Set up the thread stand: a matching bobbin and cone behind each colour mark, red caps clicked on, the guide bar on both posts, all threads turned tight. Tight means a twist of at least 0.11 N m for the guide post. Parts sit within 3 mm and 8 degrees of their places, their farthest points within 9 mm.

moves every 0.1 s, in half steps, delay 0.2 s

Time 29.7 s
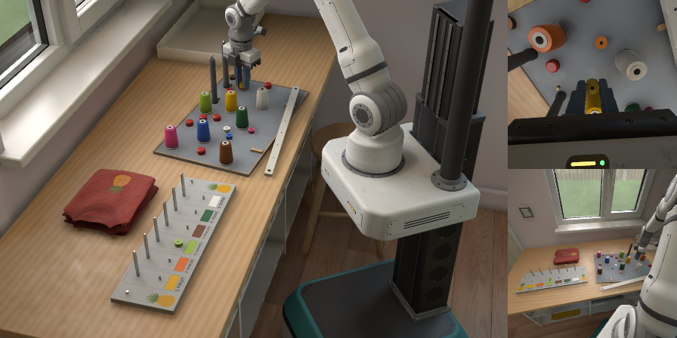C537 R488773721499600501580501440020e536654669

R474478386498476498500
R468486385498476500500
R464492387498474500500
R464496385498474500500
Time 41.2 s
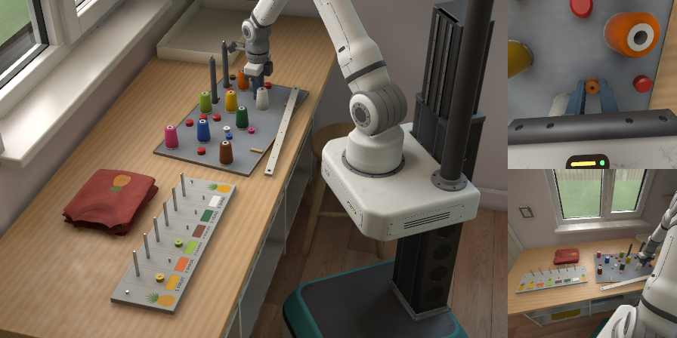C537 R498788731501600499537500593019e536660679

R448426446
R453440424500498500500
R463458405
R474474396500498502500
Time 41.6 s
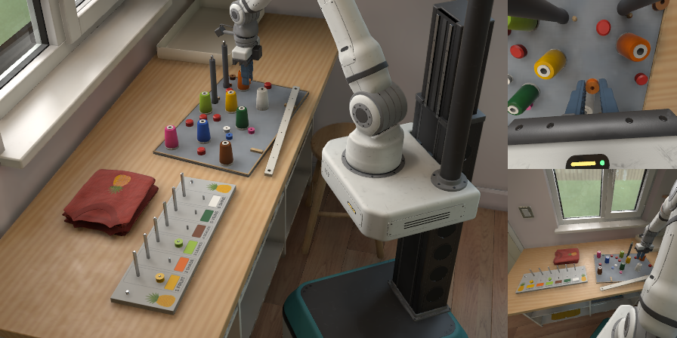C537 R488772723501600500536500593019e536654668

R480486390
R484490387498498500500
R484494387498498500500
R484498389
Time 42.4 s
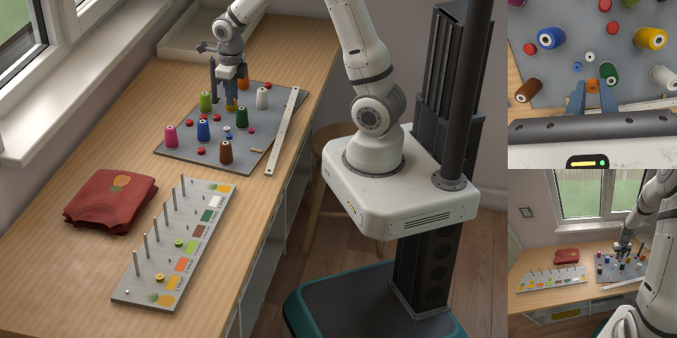C537 R479767678500600501534499594019e540645645

R472504390
R470504389498498502500
R468506389498498502500
R468506391
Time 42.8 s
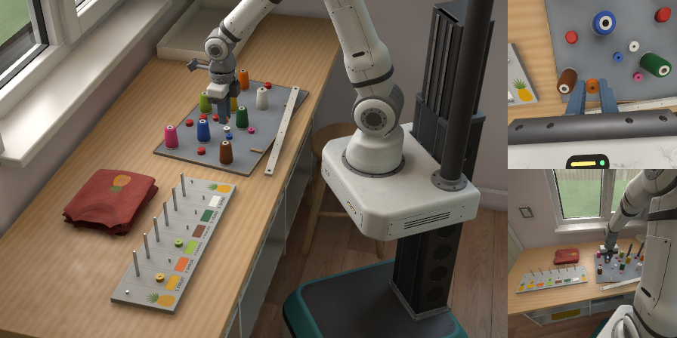C537 R474767655500600501533499594019e538644636

R468506391498498500500
R468506391498498500500
R470508391
R468508389
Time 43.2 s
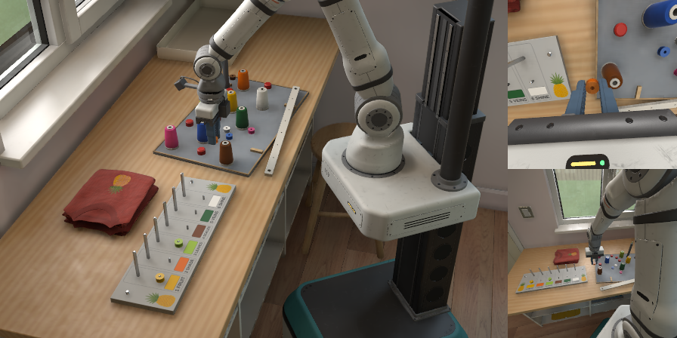C537 R468769633500600501532499595019e534645629

R470508389498498502500
R472508390
R474508390498498500500
R474508390
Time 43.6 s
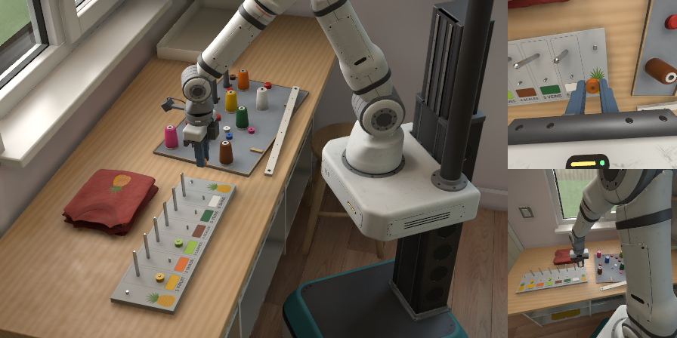C537 R462770610500600501531499595019e529648619

R474510390500498500500
R476510390
R476512390
R474514390498498502500
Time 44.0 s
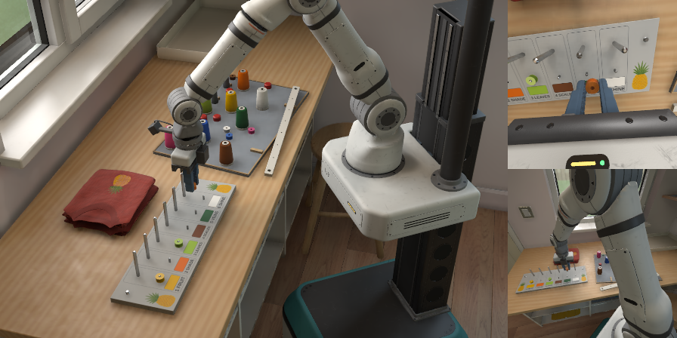C537 R457772587500600501530499596019e523653609

R474520392
R474522394498498500500
R475528402
R478534414500498500500
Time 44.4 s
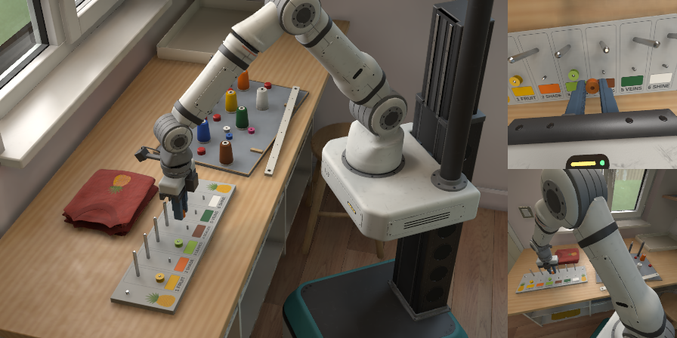C537 R452776565499600501529499596019e516661597

R485534435
R489528455
R495516480
R498506494
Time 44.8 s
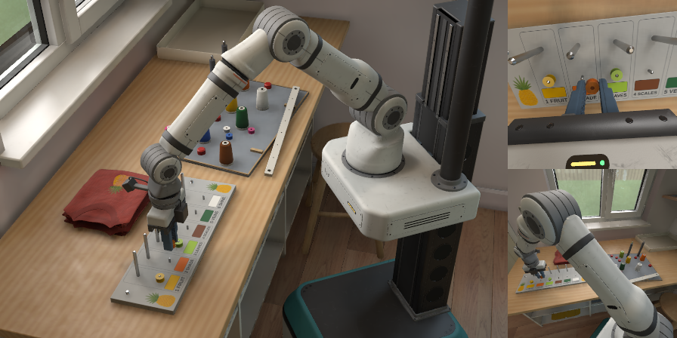C537 R448782548500600501528499596019e511670588

hold
hold
R500506500498500500500
R498512500496500498500
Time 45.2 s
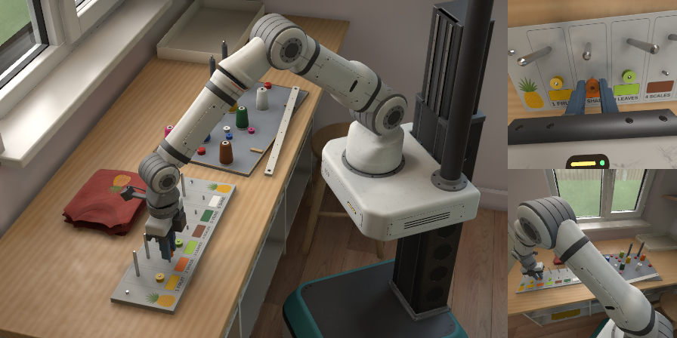C537 R447784547500600501528499596019e511671587

R498518502
R500518502
R502518500
R500516500
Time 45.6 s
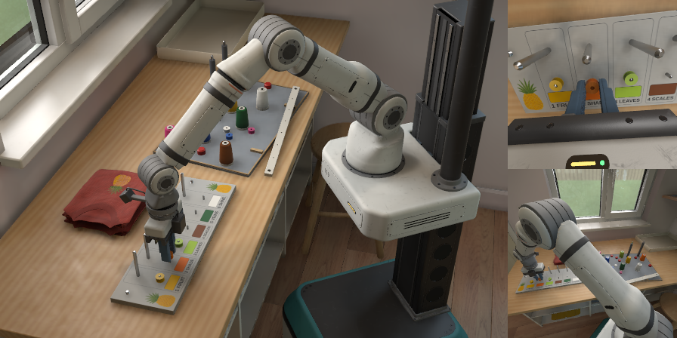C537 R447786547501600499528501596019e509672587

R500510500
hold
hold
R500500500
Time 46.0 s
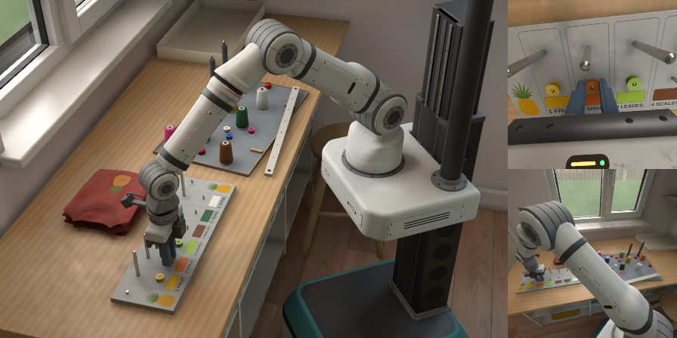C537 R447789547501600499528501596019e509673587

R500500500500500500512
hold
hold
hold
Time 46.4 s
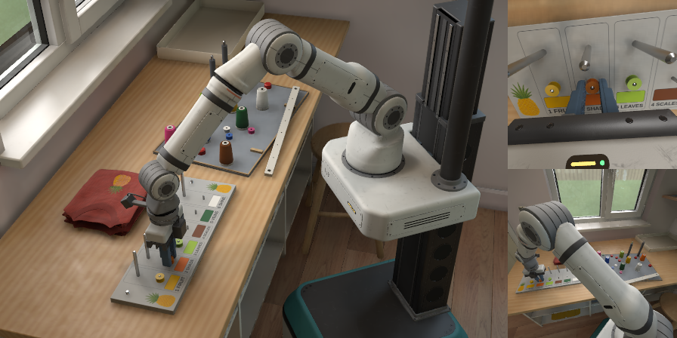C537 R447789547501600499528501596019e509673587

hold
hold
R500494502
R503470510500502500500
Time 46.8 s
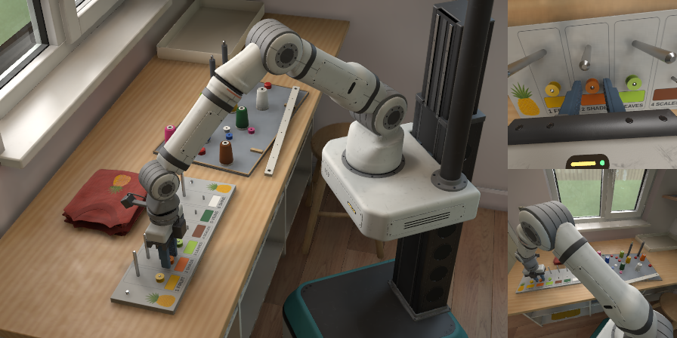C537 R447789547501600499528501596031e509673587

R506442525502504500500
R510428551502508500500
R512430577500512500500
R509438597500514500500
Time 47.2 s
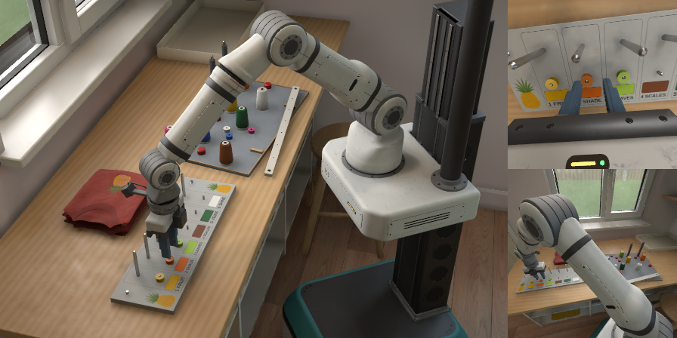C537 R448780552500600500531500595031e513667591

R502446606500514500500
R494456610500512500500
R488462611500512498500
R482470613502514498500
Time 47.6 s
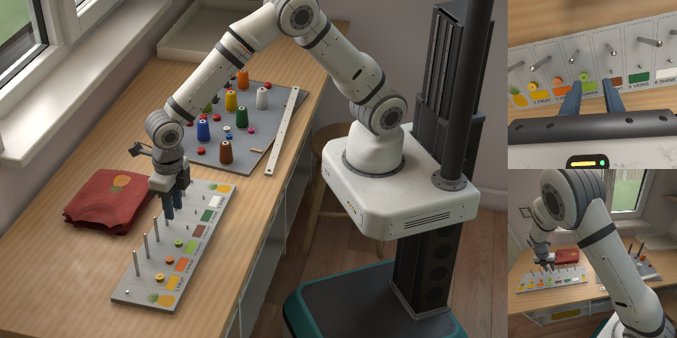C537 R449768573500600499539501592031e519657604

R480480613502514500500
R475490615502514500500
R475496615500512500500
R473506614500512500500
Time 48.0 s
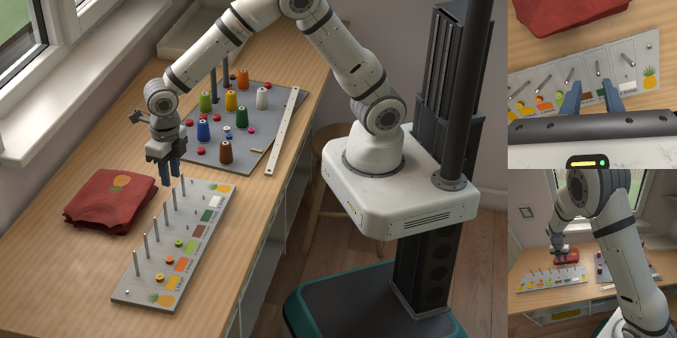C537 R445764596501600499548500588031e520654615

R473510614502514500500
R471512614502514500500
R471510614502514500500
R471510614502514500500
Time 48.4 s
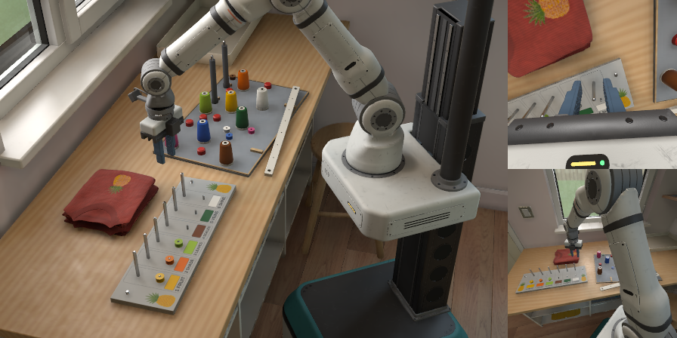C537 R439765620501600499556500583031e516655625

R469506614502512502500
R469504614500512500500
R471502614500514500500
R473506614502514500500
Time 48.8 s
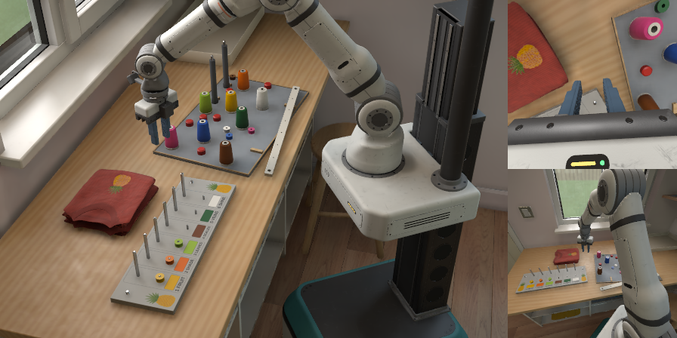C537 R433767644501600499564500577031e511659635

R478512613502514500500
R486528609500514500500
R497546600500514502500
R514564577502512502500
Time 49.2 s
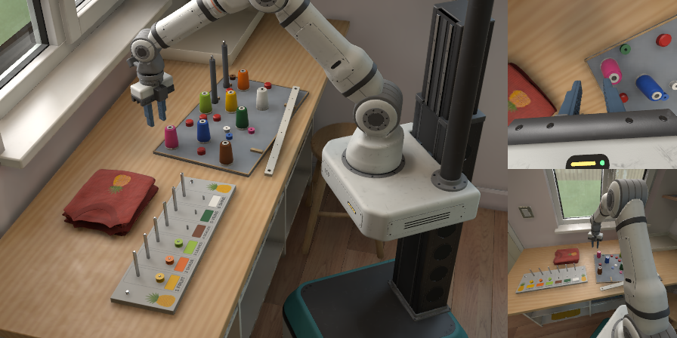C537 R428770667501600499571500570031e506666646

R530572552502510500500
R536564527502508500500
R531546510
R518522501
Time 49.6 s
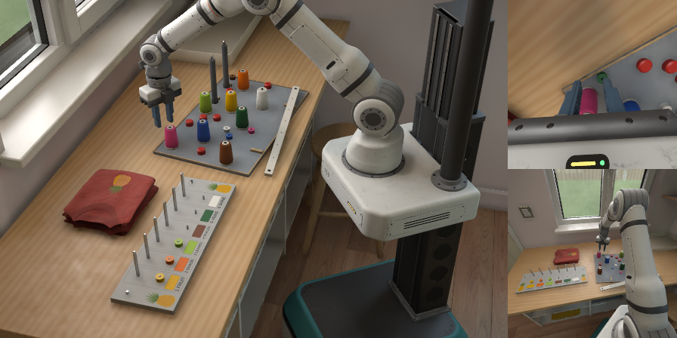C537 R433783679500600500576500565031e504670654

R508506501500500500500
hold
hold
R500514498
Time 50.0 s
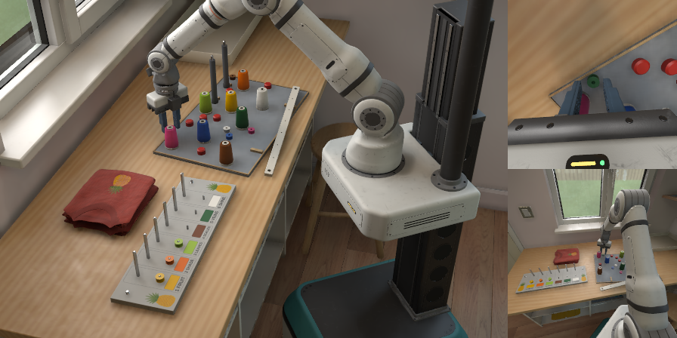C537 R435786680500600500577500564031e504670654

R502528498
R502528498
R502516500
R502508500
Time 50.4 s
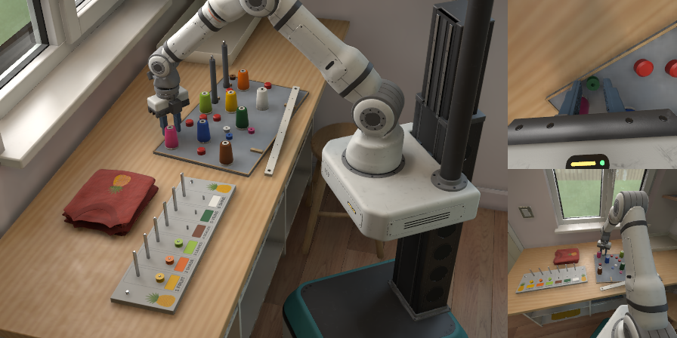C537 R436790679500600500577500564031e503672655

hold
hold
R500500500500500500486
hold
hold
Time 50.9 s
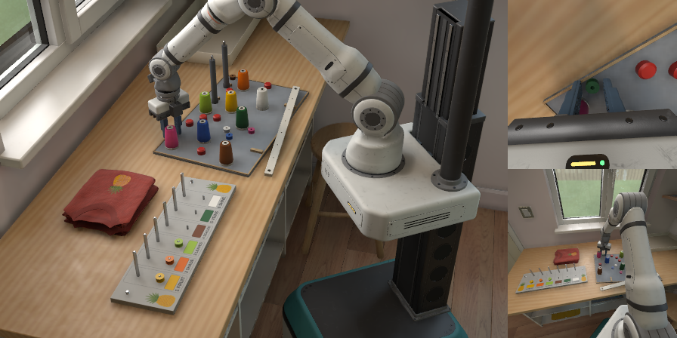C537 R436791679500600500577500564031e502673655

hold
hold
R500500500500500500497
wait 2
R508472507500496500500
R515442511500492500500
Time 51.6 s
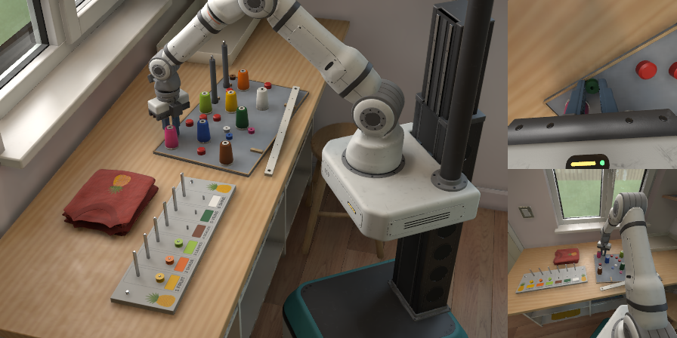C537 R436791679500600500577500564019e502673655

R535418511500488500500
R550416498500484500500
R551430462500482500500
R546448425500482500500
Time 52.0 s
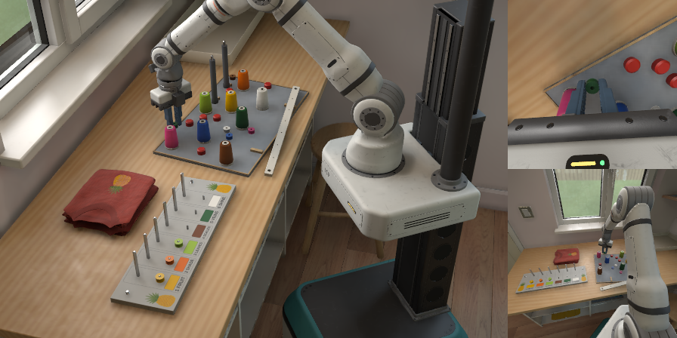C537 R441780681500600500572500569019e511663653

R537470400500482500500
R532484394500482500500
R530498390500484498500
R526506390500484498500
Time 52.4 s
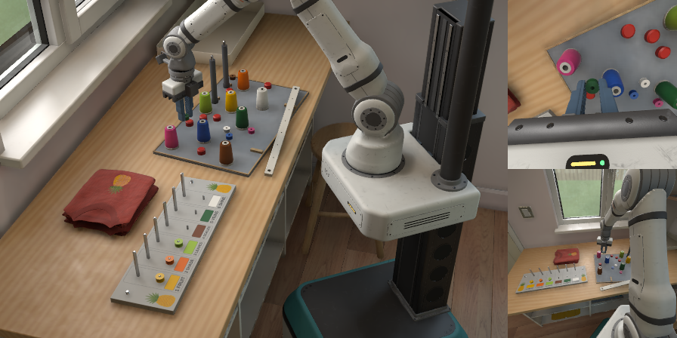C537 R450770665499600500563500578019e521654643

R526512390498482500500
R528514390498482500500
R528514390498482500500
R526514390500482500500
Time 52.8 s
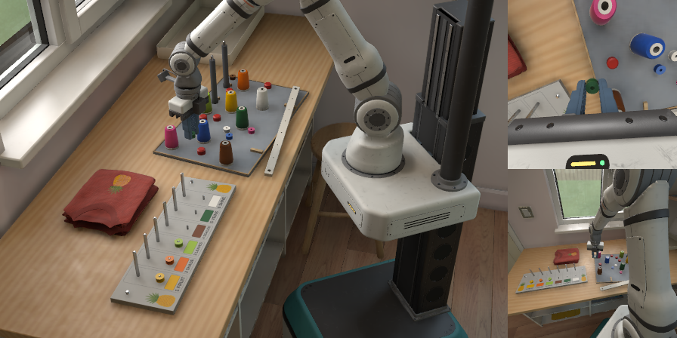C537 R455772643500600500553500585019e524650633

R522512389500484500500
R520510389498484500500
R512512389498482500500
R504518390498482500500
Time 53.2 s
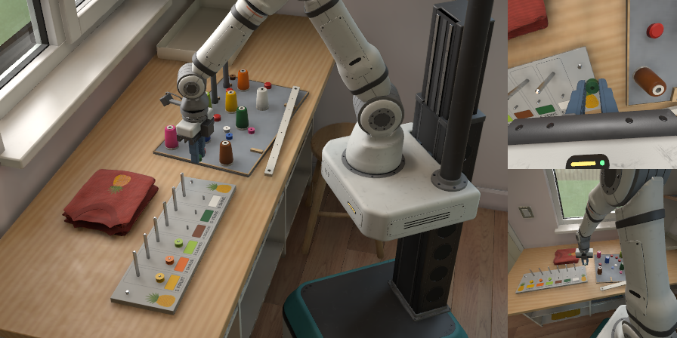C537 R461774620500600501542500591019e526649623

R496526397500484500500
R491532409500486500500
R489532431498490500500
R491528453
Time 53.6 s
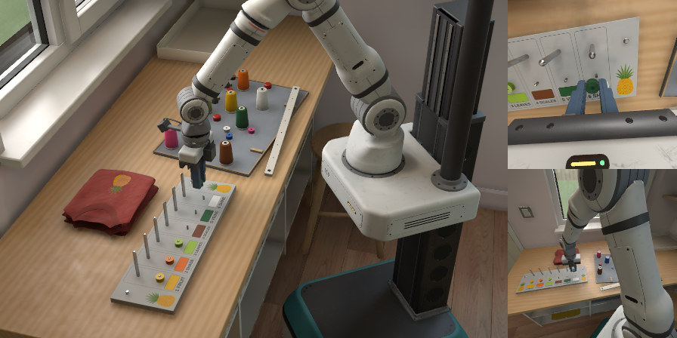C537 R461779598500600501531499595019e522653613

R496516478498498500500
hold
R502500500
hold
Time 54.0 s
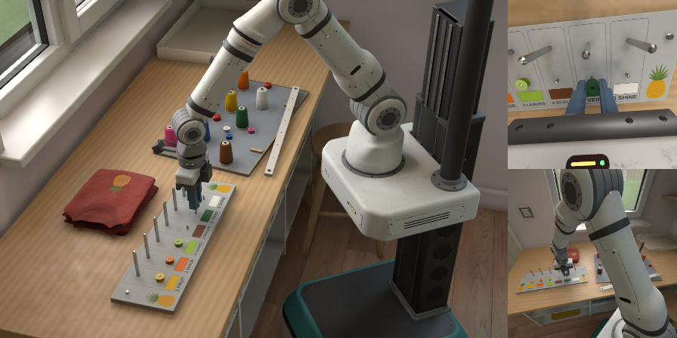C537 R460783589500600500527500596019e519656609

R500502500
R498510502
R498518502
R500520502500500498500
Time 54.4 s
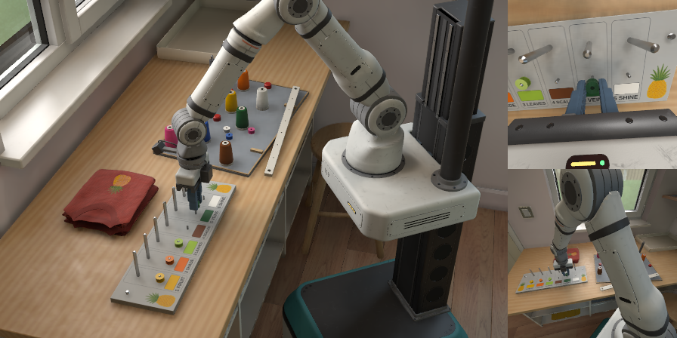C537 R460784589500600500527500596019e518656609

R500518500
R500518500
R500518500
R500510500
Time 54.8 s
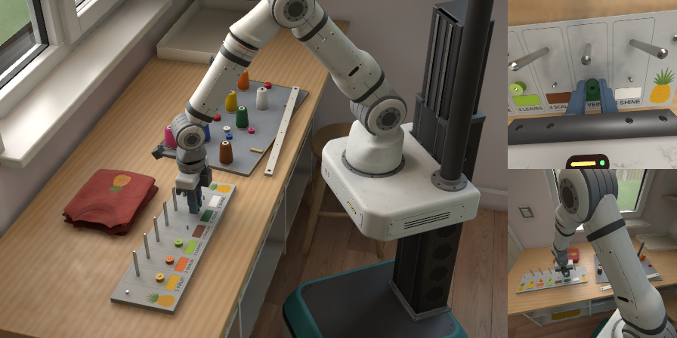C537 R460788590501600500527500596019e516658609

hold
hold
R500500500500500500513
hold
hold
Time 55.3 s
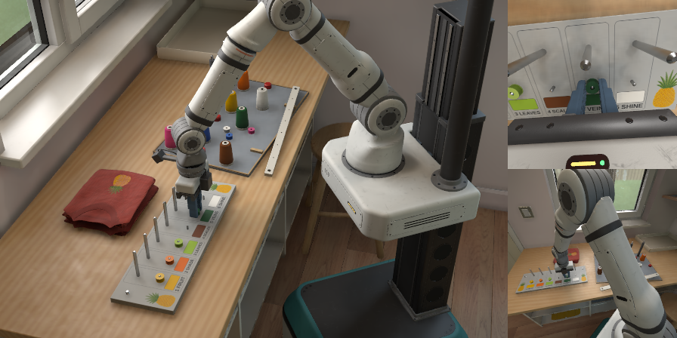C537 R459789590501600500527500596019e515659608

hold
hold
hold
R502486504500496500500
R503460512500490500500
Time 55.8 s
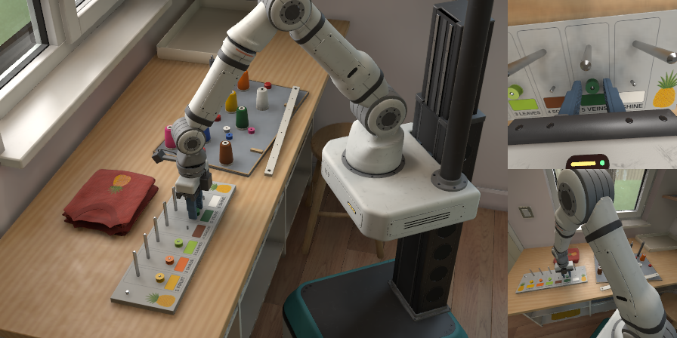C537 R459790590501600500527500596032e515659608

R508446531500482500500
R512450553500472500500
R513464571500466500500
R514474579500464500500
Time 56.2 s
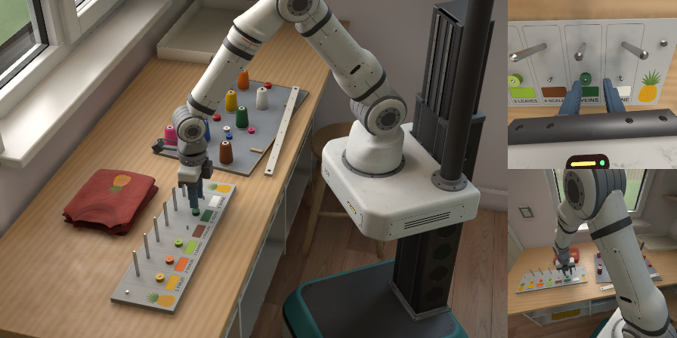C537 R461781596501600500515500599032e521654613

R518480582502464500500
R518484584502464500500
R516482583500464500500
R516482583500464500500
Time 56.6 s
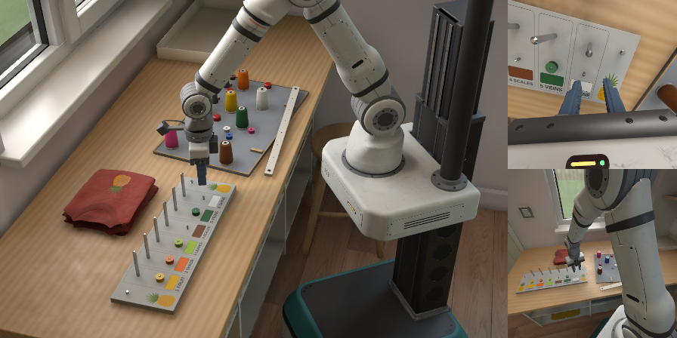C537 R464776612500600500489500599032e526649621

R518482584502464500500
R518480582502464500500
R516480581502464500500
R516482583500464500500
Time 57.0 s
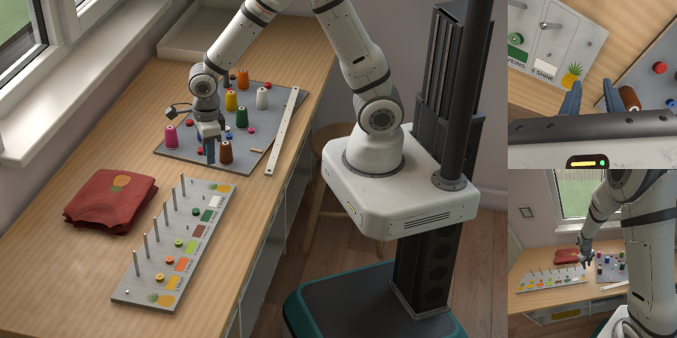C537 R468772629500600500464500593032e532646629

R518488584500464500500
R518492584502464500500
R518498582502464500500
R518506582502464500500
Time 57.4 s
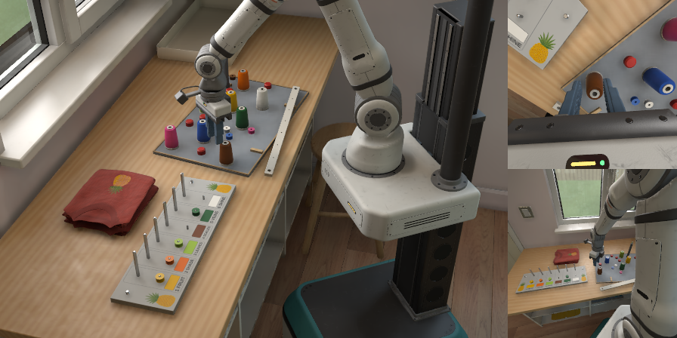C537 R471770647500600499441500581032e536645635

R518516582500464500500
R516524579500464500500
R512530577502464500500
R510536575502464498500
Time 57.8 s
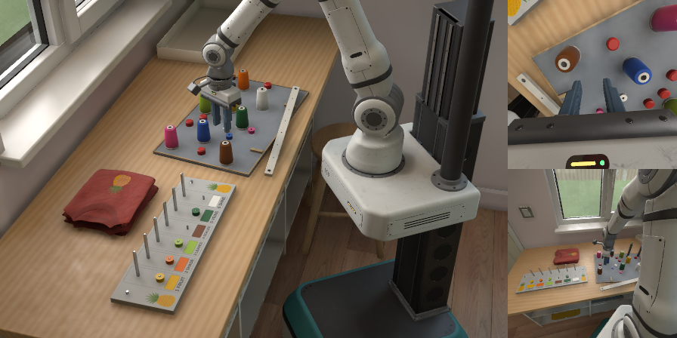C537 R475772663499600499423500563032e535646642

R507542573502464500500
R501546570500464500500
R497542562500472500500
R494536548502484500500
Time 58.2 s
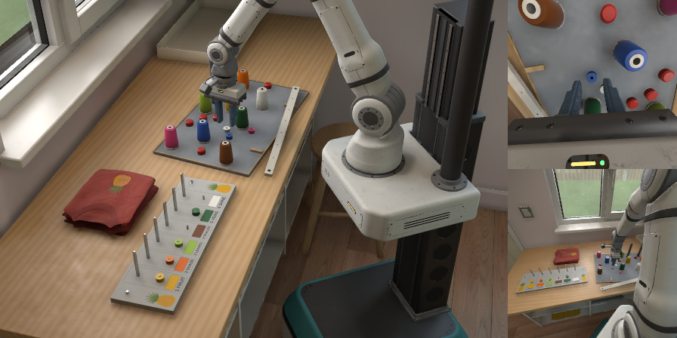C537 R476781678500600499409500541032e529651651

R496524530502494500500
R499510514
hold
hold
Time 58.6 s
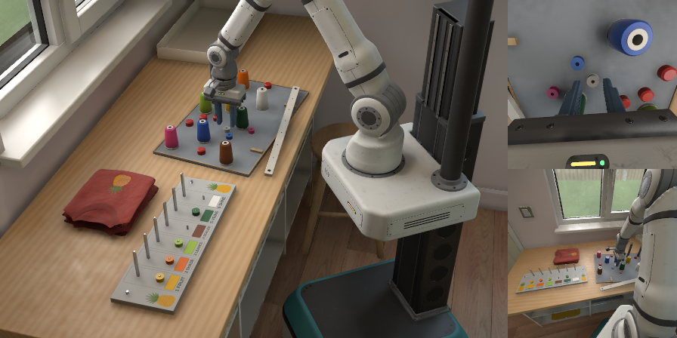C537 R475786686500600499406500534032e525655657

hold
R498516498
R498528496500498500500
R498530496
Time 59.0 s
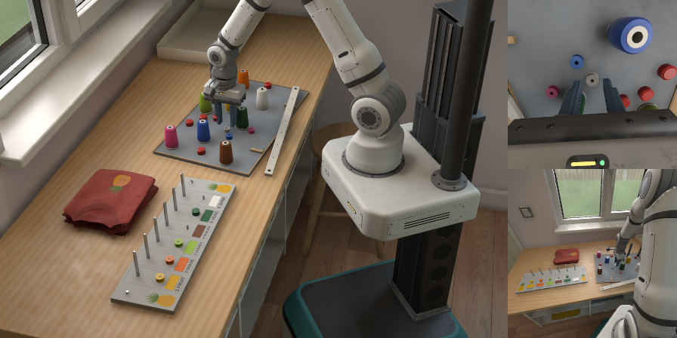C537 R475787685500600500406500535032e525655657

R500518498
hold
R500502500
R500500500502500500486
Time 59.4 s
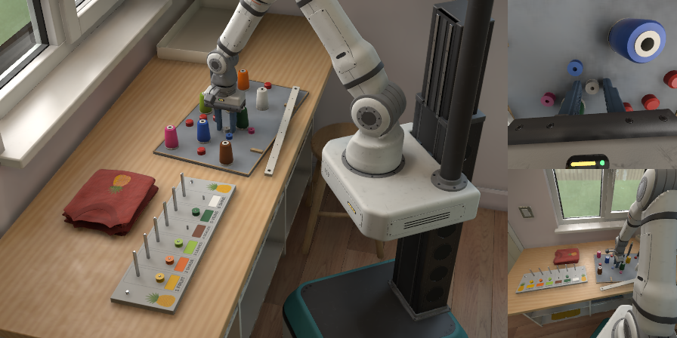C537 R475791685500600500406500534032e522657658

R500500500
R500500500500500500500
hold
R500502500500500500496
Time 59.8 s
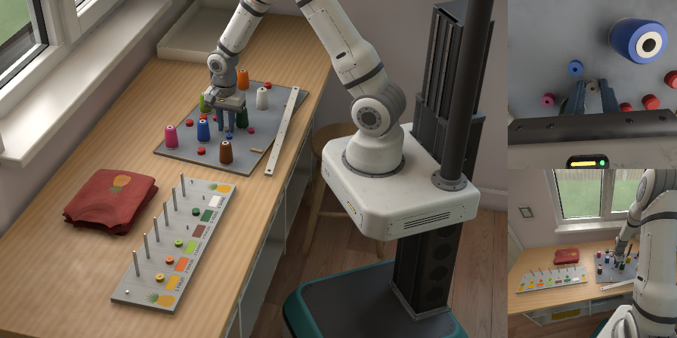C537 R475791685500600500406500534020e522657658

hold
hold
R500474494500510500500
R501448484500520500500
R501436464500528500500
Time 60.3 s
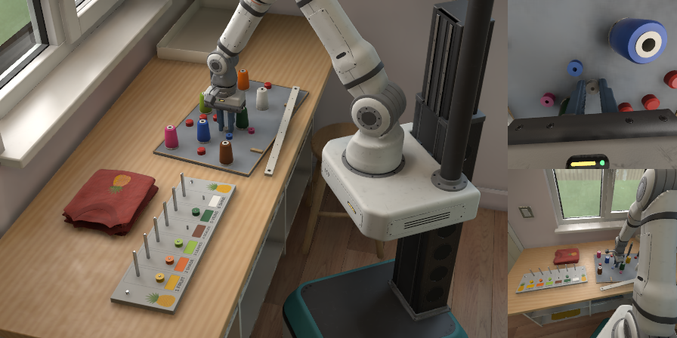C537 R475791685500600501406500534019e523656657

R500446448498534500500
R495456437498538500500
R491462431498540500500
R487464429500538500500
